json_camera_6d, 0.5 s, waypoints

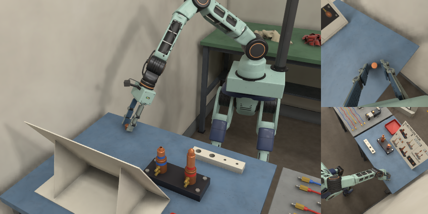R -139 72 1308, -43 86 26, -45 -46 77, 42. Camera 772, -3 -85 -53
{"arm": {"position": [-0.139, 0.072, 1.308], "rotation": [-0.782, -0.215, -0.585, -0.448, -0.458, 0.768], "gripper": 0.042}}

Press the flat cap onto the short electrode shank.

{"arm": {"position": [-0.139, 0.072, 1.308], "rotation": [-0.782, -0.215, -0.585, -0.448, -0.458, 0.768], "gripper": 0.000}}
